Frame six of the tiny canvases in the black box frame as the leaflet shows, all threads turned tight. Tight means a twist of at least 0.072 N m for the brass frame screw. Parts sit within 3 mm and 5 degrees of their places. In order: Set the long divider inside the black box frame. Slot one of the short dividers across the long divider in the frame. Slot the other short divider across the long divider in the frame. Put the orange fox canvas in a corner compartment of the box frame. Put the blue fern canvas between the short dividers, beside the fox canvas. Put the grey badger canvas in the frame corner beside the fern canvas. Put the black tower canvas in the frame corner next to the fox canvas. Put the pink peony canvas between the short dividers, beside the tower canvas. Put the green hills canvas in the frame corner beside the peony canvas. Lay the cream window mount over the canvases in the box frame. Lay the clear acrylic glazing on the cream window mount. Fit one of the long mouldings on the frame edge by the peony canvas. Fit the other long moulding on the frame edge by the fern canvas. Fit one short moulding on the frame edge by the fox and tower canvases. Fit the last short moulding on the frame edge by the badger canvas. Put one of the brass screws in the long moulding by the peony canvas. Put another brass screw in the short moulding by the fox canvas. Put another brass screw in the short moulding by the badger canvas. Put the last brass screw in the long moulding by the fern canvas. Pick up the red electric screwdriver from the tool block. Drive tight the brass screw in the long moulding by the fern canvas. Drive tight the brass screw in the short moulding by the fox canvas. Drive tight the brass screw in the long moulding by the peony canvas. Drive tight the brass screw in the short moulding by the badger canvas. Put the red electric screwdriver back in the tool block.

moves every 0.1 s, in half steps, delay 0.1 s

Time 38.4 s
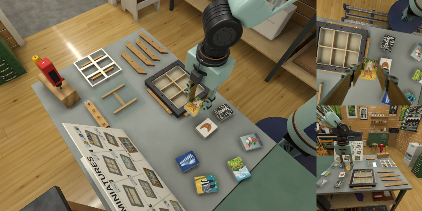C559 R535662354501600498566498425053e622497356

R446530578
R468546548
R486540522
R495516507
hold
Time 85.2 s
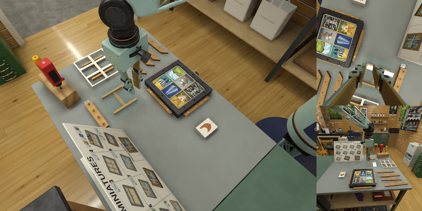C559 R473660366502600500432501427026e584534363

R477502481499520504500
hold
R500502498
hold
B500498500
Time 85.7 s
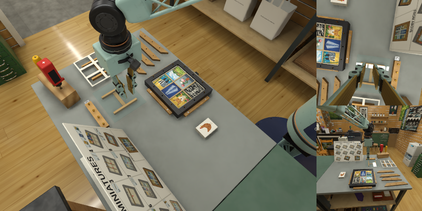C559 R468660362500600500423500437026e581539361

B500492500
B500481500
B500469500
B501458500
B501449500
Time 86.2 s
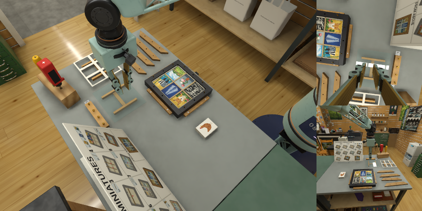C559 R463660369500600500423500436026e577538366

B501442500
B501438500
B500436500
B500436500
B501438500
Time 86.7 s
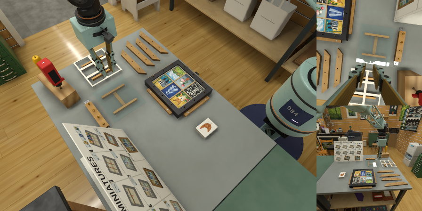C559 R443660394500600500423500437026e558539389

B501442500
B501449500
B501458500
B500468500
B500479500
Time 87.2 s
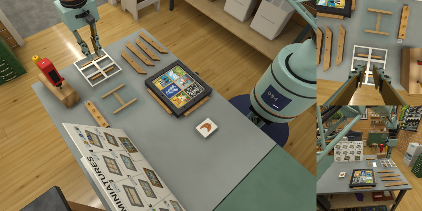C559 R426660414500600499423500437026e539539411

hold
hold
hold
hold
hold
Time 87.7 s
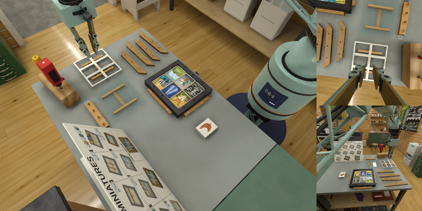C559 R424660417500600500423500436026e536539415

hold
R502522500500500500496
R502544500
R502558500
R502554500
R502554500
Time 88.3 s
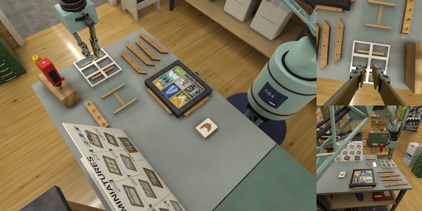C559 R424668417501600500423500436022e534541415

R502554498
R502540500
R502526500
R500518500
R500518500
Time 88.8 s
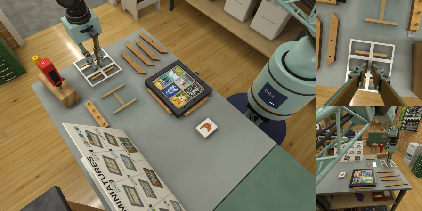C559 R425679417500600500423500436022e532545415

R500510500
hold
hold
R500500500500498500486
hold
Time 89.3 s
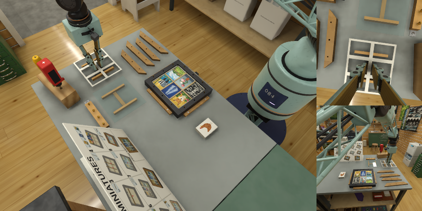C559 R424681417500600500423500436022e531546415

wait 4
R500500500500500500496
hold
hold
R500468500
R506434499
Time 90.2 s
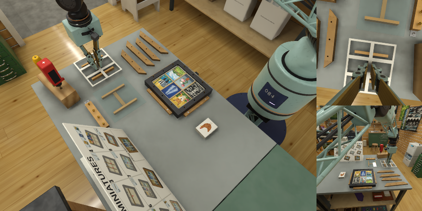C559 R424681417500600500423500436011e531546415

R527412492
R552424484
R584452475
R609474467
R623494462
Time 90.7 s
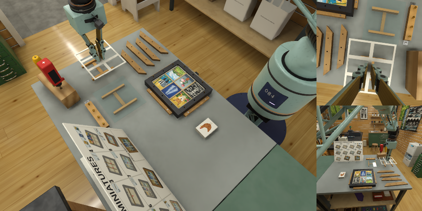C559 R434665414498600500423499436011e542530413

R625496461
R625500461
R625500463
R623500464
R623498462499502494500
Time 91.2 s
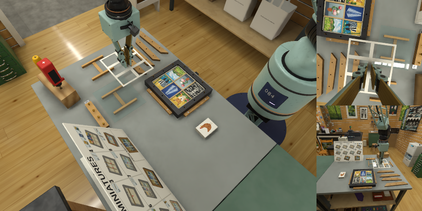C559 R467664404497600500423498436011e563508408

R623498462
R625500463
R623500462
R623502462501500494500
R617506463
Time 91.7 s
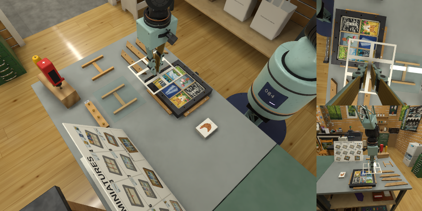C559 R499664394497600500423498437011e582494403

R607518467
R575536479
R541552489
R513540495
hold
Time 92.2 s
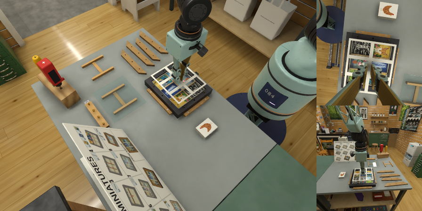C559 R522671387498600501423499436011e590490398

R500500500
hold
hold
hold
R500508500500500498500
R500516500499500496500
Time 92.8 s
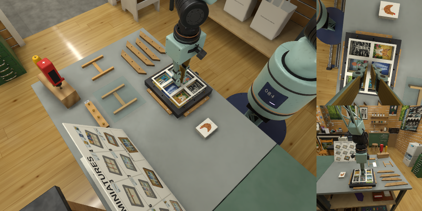C559 R522673387500600500423500437011e588491398

R500520500499500494500
R500516500499500494500
R498512498
R496506499
R496500501
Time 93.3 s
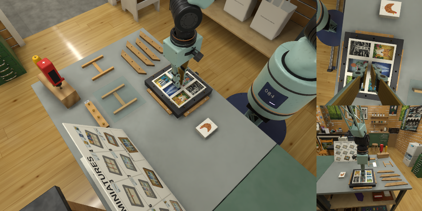C559 R522677387504600500423503436011e583494398

R496500501500500502500
R498502500501500506500
R500506500502500508500
R502506500
R500506500
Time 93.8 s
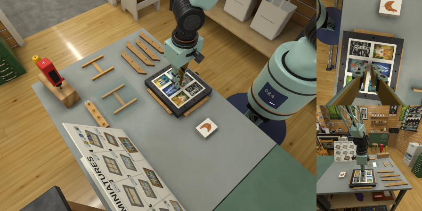C559 R522677387500600500423500437011e584493398

R500506502
hold
hold
hold
R500500500500500500510
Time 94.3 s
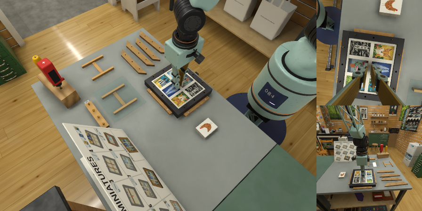C559 R522678387500600500423500437011e583494398

R500500500500500500507
hold
hold
R500496500
R496468499
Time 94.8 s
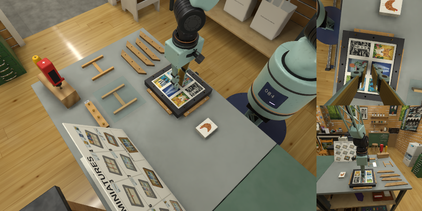C559 R522678387500600500423500437018e583494398

R485438497
R448438489
R407460478500500500540
R379486472502500498540
R372496472500502500540
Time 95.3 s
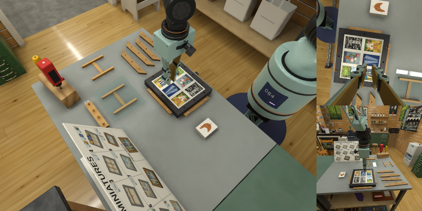C559 R509667384500600500423500436018e587492398

R366504469500502502540
R366502471498500502540
R366502469499500504540
R369506473499502504540
R381520472499502504540
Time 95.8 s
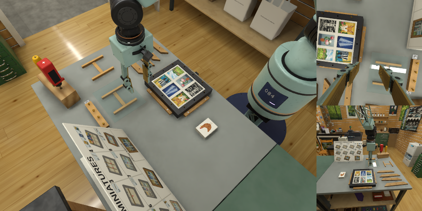C559 R475666376502600500422502437078e566507394

R396536477499500506540
R429556485499500506540
R461564492497500507540
R485546497497500507540
R498518498499500506533
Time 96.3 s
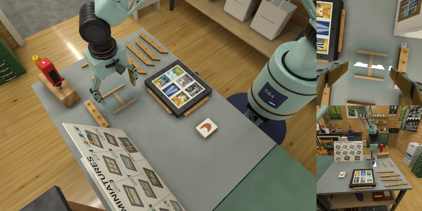C559 R456677372503600500422502438150e549524390

R500500500
hold
R498504500
R499518496
R501532494498498500500
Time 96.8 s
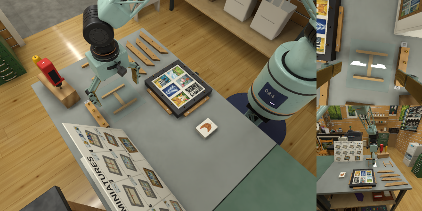C559 R456678372500600500422500438176e549524390

R501532494
R500522498
R500516500
R500514500
R500508500
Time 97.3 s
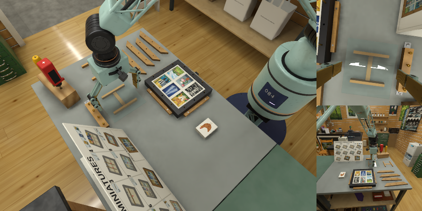C559 R456685371500600500422500437176e547527389

hold
R500500500500500502483
hold
hold
hold
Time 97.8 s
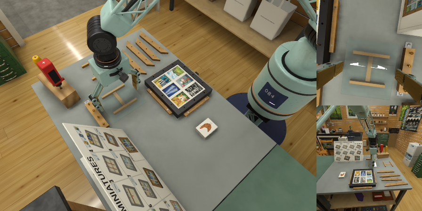C559 R456686371499600500422499437164e547527389

hold
hold
R500500500500500500492
hold
hold
R502466502
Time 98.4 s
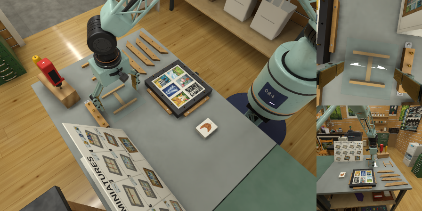C559 R456686371499600500422499437164e547527389

R509434502
R537416508
R567432515
R602458524
R622482530501500496500
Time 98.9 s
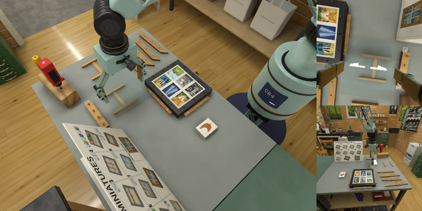C559 R465670373498600499423498437164e557516391

R628500532
R630500532
R630500530
R630500530
R628502530
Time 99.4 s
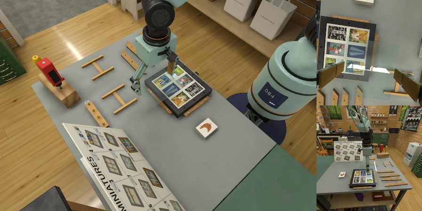C559 R499670381497600499423497437164e577499396

R622508530
R591530522
R554546512
R520538506
R507514503
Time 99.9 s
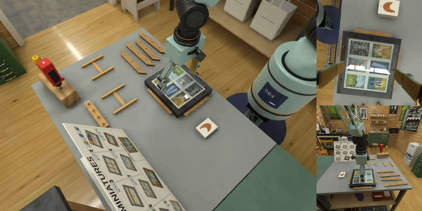C559 R522676387499600500423499437164e587492398

hold
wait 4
R500500498
hold
hold
hold
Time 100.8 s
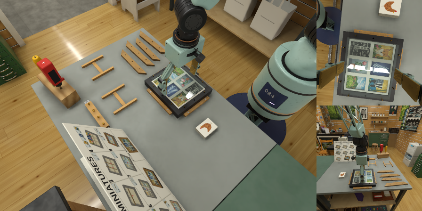C559 R522677387500600500422500437164e585493398

R502506500498498498500
R502514500497498497500
R502518500497500495500
R502516500497500495500
R500508500
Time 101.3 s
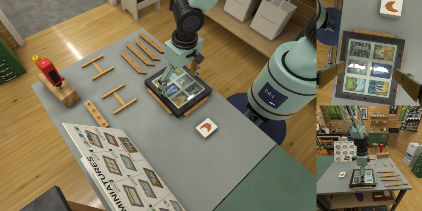C559 R522679386502600499423501436164e582495398

R496504499
R494502499
hold
R498502502500500500500
R500504500
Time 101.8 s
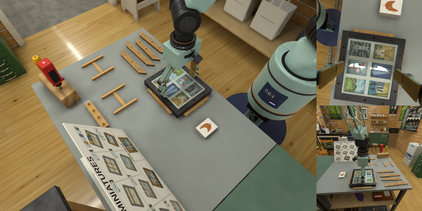C559 R522681386503600497423501436164e580496398

R500502502500500502500
R500502500
hold
hold
R500504500500500500510
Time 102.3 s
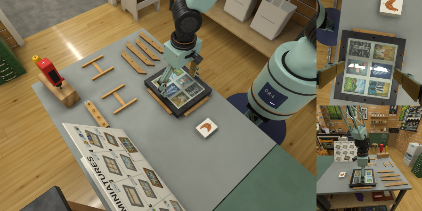C559 R522681387502600498423500436164e581496398

R500504500500500500506
R500502500
hold
hold
hold
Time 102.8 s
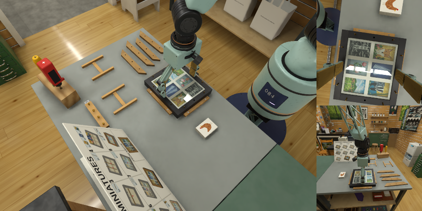C559 R521681387502600498423500436170e580496398

R500482502
R498450502
R492426520
R479424550
R464448584500498500460
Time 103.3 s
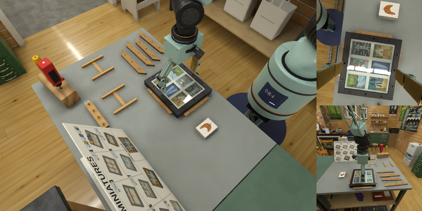C559 R521672388501600498423500436170e587491400

R455476609500498500460
R448496623502498500460
R447502627504498499460
R447502627504498501460
R447502627505498503460
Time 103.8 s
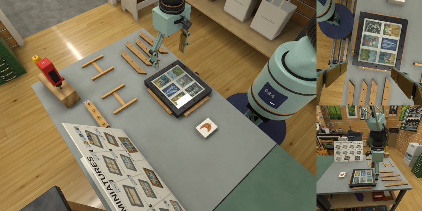C559 R510665415502600497424499435141e586492415

R447502627505498503460
R446502625507498503460
R448506625507500503460
R449514620507500503460
R459530598507498503460
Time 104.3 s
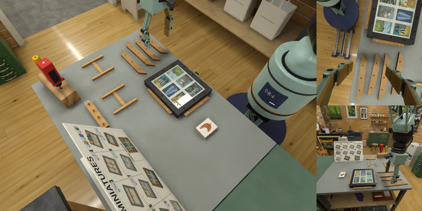C559 R496665447501600497426499433108e578498432

R473552562507498503460
R488552527505500505460
R496530509505500505461
R500506502505500503500
hold
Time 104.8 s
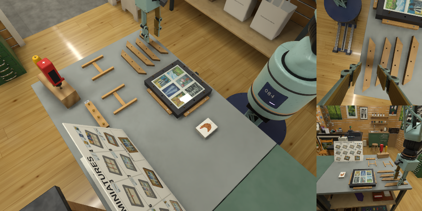C559 R490675461500600498426499433050e570506440

hold
hold
hold
R500522500500500500495
R500540500
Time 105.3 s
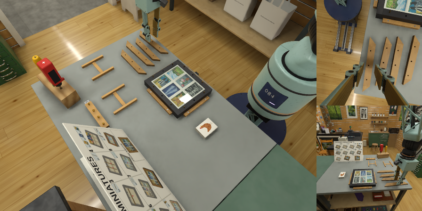C559 R490674461500600500426500433039e570505440

R500548500
R502536500
R500520500
R500508500
hold
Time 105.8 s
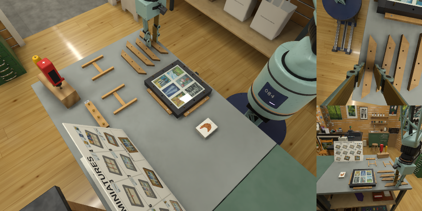C559 R490684461500600500426500433034e565510441

R500500500500500500486
hold
hold
hold
hold
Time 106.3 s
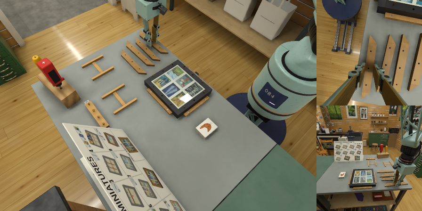C559 R490684461500600500426500433027e565510441

hold
R500500500500500500490
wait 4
R500466500
R503432497
R515408484
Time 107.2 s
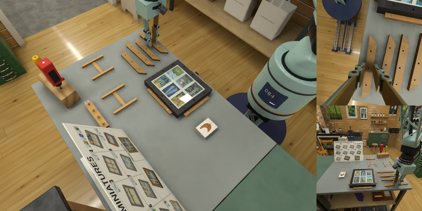C559 R490682461500600500426500433027e566509441

R527418467
R551442437500502498500
R572468412
R583490397500502498500
R585496396
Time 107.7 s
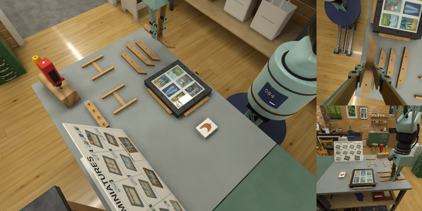C559 R500664449499600501425499433027e582495432

R585500396497502497500
R583500397495504495500
R585500396
R585502396495502495500
R583502397497502497500
